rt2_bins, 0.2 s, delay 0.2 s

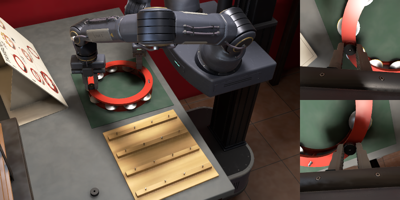R 302 -9 857, 0 0 -100, -32 -95 0, 22. L 500 42 855, 0 0 -100, -95 32 0, 22. Camera 681 1041 1766, -27 -66 -70, -93 37 0

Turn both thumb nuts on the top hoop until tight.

0 128 128 128 128 128 51 254 128 128 128 128 128 45 254
